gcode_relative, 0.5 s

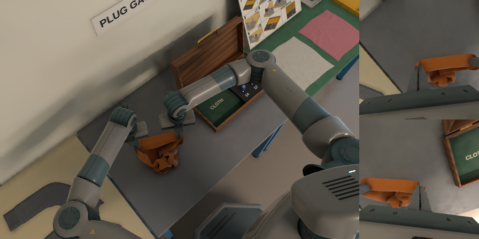R 566 -58 86, 0 0 -100, -54 -84 0, 2. L 648 105 87, 1 -1 -100, -46 -89 0, 2. Base. Camera 200 233 1176, 34 -28 -90, -68 -73 -3

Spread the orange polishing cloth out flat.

T1 G91 G1 X-31.1 Y3.1 Z93.2 A-0.3 B-0.1 C9.4 S2.7
T2 G91 G1 X-58.9 Y12.9 Z93.9 A0.2 B0.0 C8.3 S0.5
